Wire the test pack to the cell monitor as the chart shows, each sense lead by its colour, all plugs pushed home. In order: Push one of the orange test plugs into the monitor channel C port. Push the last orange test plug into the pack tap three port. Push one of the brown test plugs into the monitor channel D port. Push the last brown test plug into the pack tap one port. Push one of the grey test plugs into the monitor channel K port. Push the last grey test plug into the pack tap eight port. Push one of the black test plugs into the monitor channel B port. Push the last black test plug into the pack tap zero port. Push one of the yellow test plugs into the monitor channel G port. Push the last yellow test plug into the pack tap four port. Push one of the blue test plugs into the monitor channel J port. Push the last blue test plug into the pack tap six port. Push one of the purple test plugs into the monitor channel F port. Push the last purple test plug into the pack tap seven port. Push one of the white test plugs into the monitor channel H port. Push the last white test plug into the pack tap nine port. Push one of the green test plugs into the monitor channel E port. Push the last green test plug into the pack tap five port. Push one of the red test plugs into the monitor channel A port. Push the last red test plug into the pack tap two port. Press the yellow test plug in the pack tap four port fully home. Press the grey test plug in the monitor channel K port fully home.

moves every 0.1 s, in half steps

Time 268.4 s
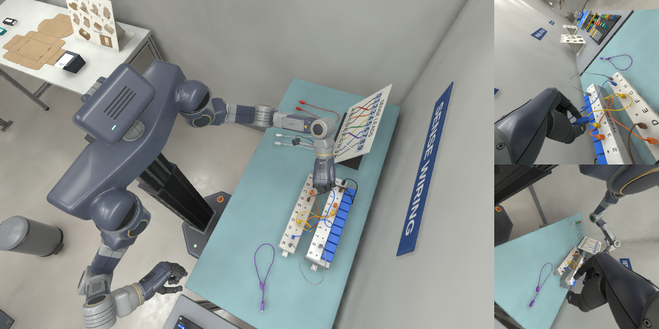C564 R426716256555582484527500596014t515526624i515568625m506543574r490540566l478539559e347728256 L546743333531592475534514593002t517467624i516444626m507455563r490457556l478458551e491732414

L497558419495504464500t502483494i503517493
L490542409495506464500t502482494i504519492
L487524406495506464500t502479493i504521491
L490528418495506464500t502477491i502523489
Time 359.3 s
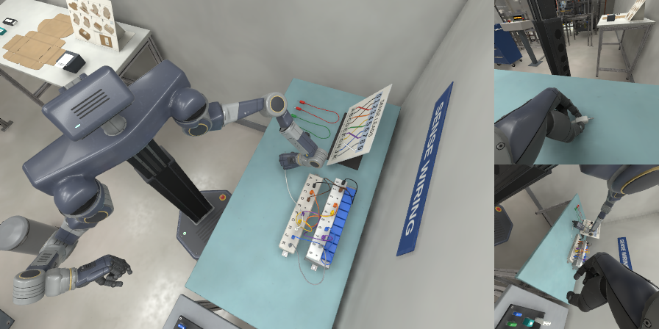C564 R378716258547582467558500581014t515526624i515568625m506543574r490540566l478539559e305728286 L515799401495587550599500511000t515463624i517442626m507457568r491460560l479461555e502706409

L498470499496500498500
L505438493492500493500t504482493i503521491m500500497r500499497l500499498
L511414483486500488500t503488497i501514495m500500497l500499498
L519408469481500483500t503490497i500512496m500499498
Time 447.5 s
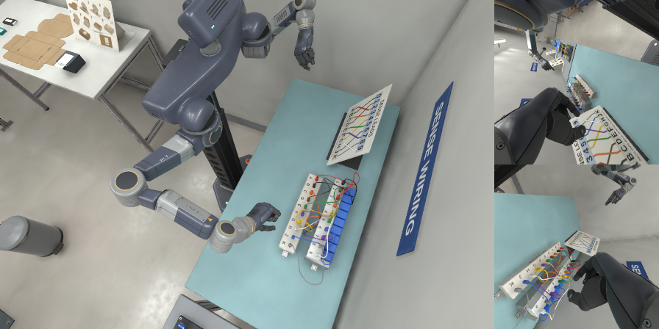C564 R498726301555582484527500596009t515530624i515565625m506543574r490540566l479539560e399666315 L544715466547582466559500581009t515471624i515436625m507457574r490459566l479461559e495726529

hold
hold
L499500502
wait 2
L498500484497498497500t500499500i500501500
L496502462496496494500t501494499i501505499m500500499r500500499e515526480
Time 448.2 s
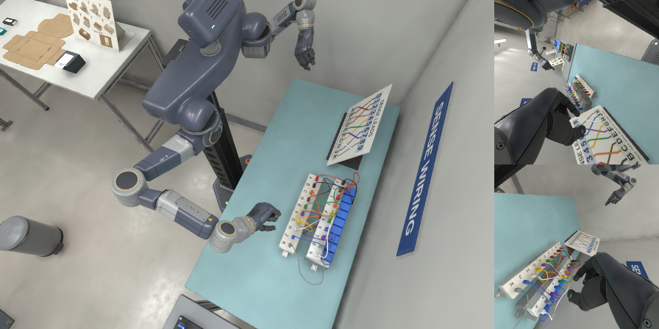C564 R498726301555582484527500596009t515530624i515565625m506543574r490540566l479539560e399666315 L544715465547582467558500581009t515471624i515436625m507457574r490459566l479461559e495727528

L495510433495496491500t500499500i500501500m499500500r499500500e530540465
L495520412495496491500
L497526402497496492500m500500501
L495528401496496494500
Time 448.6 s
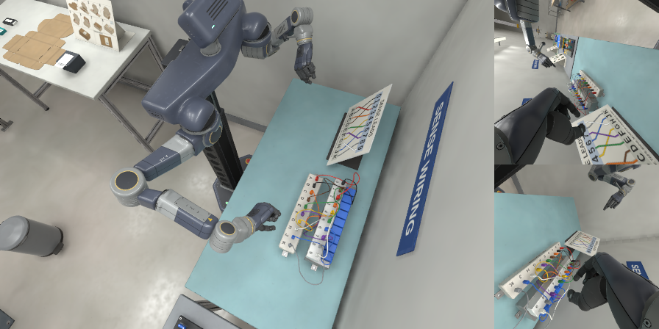C564 R498726301555582484527500596009t515530624i515565625m506543574r490540566l479539560e399666315 L544719446553577466555499583007t515469624i515437625m506457574r490460566l479461559e502735521

L495530403496496494500
L495530403496498494500e538520466
L495530403496498494500e543516464
L496532403496498494500e546518456
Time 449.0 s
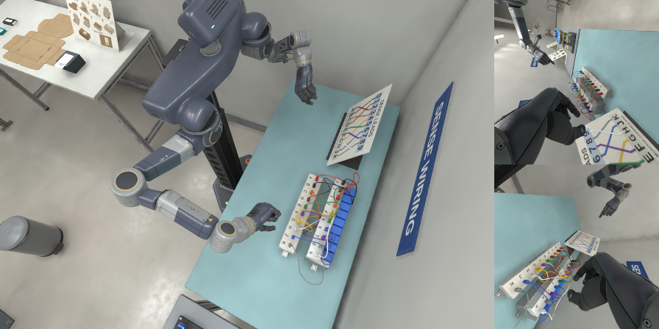C564 R498726301555582484527501596009t515530624i515565625m506543574r490540566l479539560e399666315 L544726424557575465553499585007t515469624i515437625m506457574r490460566l479461559e512739513

L496532403496498494500e549520449
L496532403495498496500
L495532403495498496500
L496534403496498494500
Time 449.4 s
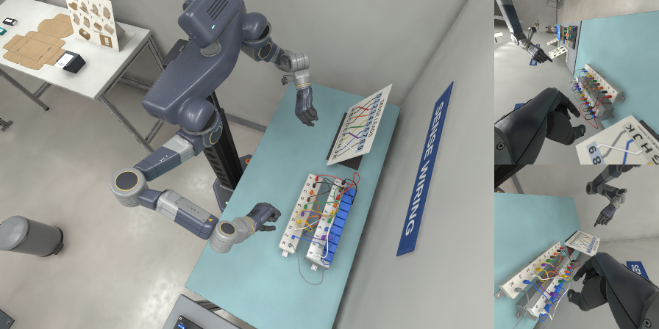C564 R498726301555582484527500596009t515530624i515565625m506543574r490540566l479539560e399666315 L543733403560572464552499586007t515469624i515437625m506457574r490460566l479461559e522743500

L496534403496498494500
L498534404498498495500
L499536402498498495500
L499536402496498494500
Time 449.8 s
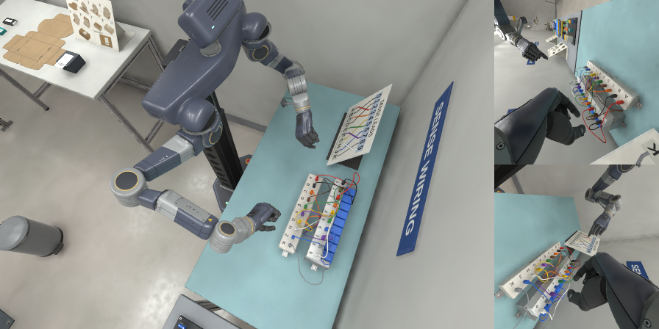C564 R498726301555582484527500596009t515530624i515565625m506543574r490540566l479539560e399666315 L542740381563569464550499586008t515469624i515437625m506457574r490460566l479461559e529745484

L500536405496498494500
L502538406496498494500
L502540406496498494500
L502540406496496494500
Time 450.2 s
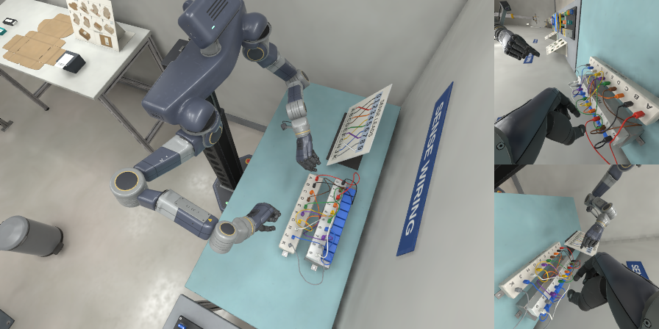C564 R498726301555582484527500596009t515530624i515565625m506543574r490540566l479539560e398666315 L542747362565567464549499587008t515469624i515437625m506457574r490460566l479461559e533745469

L504540406494496493500
L505542409494498493500
L509548411494498493500
L511552416495496491500
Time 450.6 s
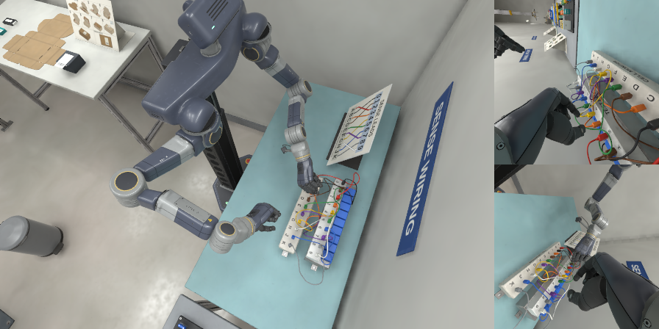C564 R498726301555582484527500596009t515530624i515565625m506543574r490540566l479539560e398666315 L543757341569563464547499588008t515469624i515437625m506457574r490460566l479461559e534743453

L512548440495496491500
L515542463494496493500
L521544480495498496500
L522546488
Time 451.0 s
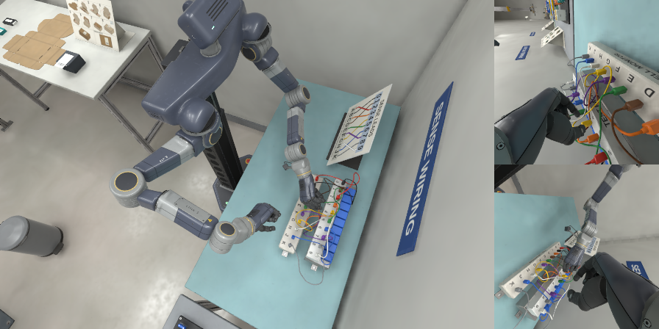C564 R498726301555582484527500596009t515530624i515565625m506543574r490540566l479539560e398666315 L546768328573558464544500590008t515469624i515437625m506457574r490460566l479461559e531743446

L521538491
L516528492
L513516490
L511506489
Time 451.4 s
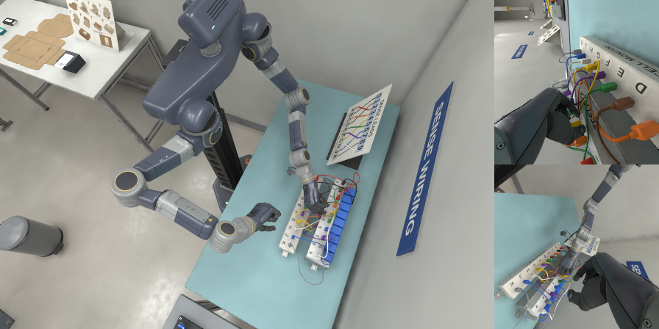C564 R498726301555582484527500596009t515530624i515565625m506543574r490540566l479539560e398666315 L550775325573558464544500590007t515469624i515437625m506457574r490460566l479461559e530742444

L513500488
L515500489
L515500489
L519500491
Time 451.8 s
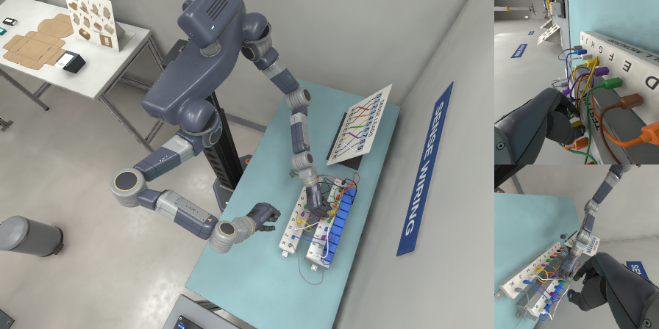C564 R498726301555582484527500596009t515530624i515565625m506543574r490540566l479539560e398666315 L553775322573558464544500590007t515469624i515437625m506457574r490460566l479461559e532740441

L520500493
L519500495
L514500497
hold
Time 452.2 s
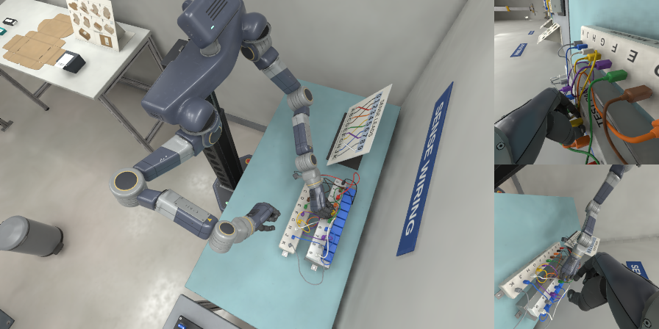C564 R498726301555582484527500596009t515530624i515565625m506543574r490540566l479539560e398666315 L556775321573558463545500589007t515470625i516439625m506457574r490460566l479461559e533738439

hold
L501496503
L498492506t500495500i500502501e504496500
Lt500494500i500503501
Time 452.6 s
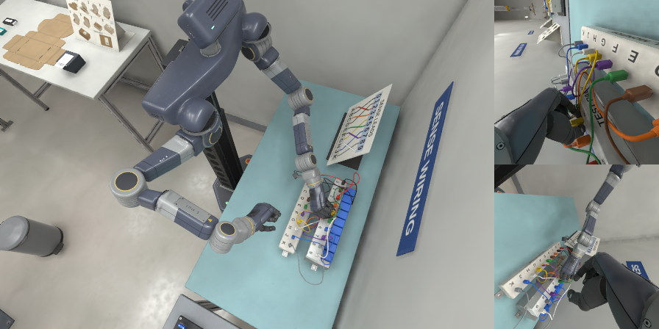C564 R498726301555582484527500596009t515530624i515565625m506543574r490540566l479539560e399666315 L556774321573558464544500590005t515468625i516440626m506457574r490460566l479461559e533738440

Lt500494500i500505500
Lt500500499i501507500
Lt501492498i502509498m500500499
L497498503t502479493i504521492m500500497r500500498l500500498
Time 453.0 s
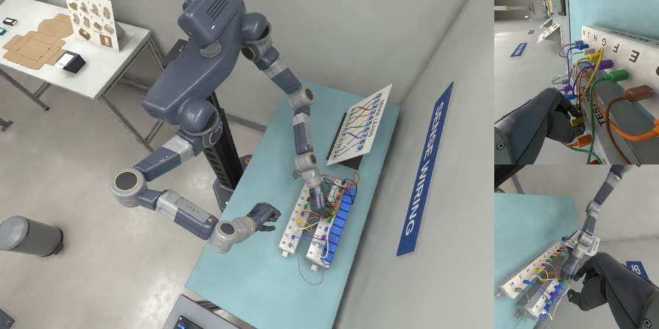C564 R498726301555582484527500596009t515530624i515565625m506543574r490540566l479539560e398666315 L555774321573558464544500590002t515467625i516443627m506457574r490460566l479461559e533738440

Lt504468487i506530484r500500497
Lt504466485i505532483m500500497l501500497
Lm500500497r500500497
L498502504i506531483m500500497r500500497l501499498
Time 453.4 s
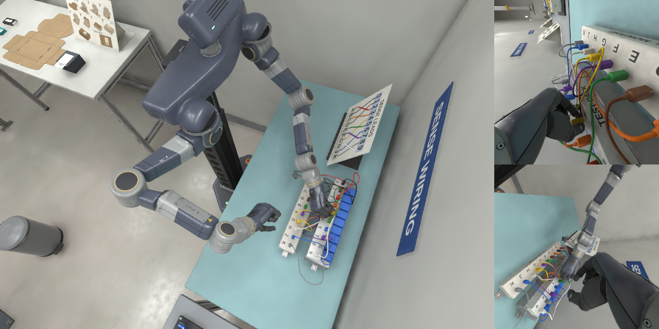C564 R498726301555582484527500596009t515530624i515565625m506543574r490540566l479539560e398666315 L555774321573558464544500590000t514465625i516444626m506457570r490460562l479461556e533738440

L498504504t504466485m500500497l500500498
L498506504m500500497r500499497l500500498
L498508504
L498508504m500500497r500499497l500499498
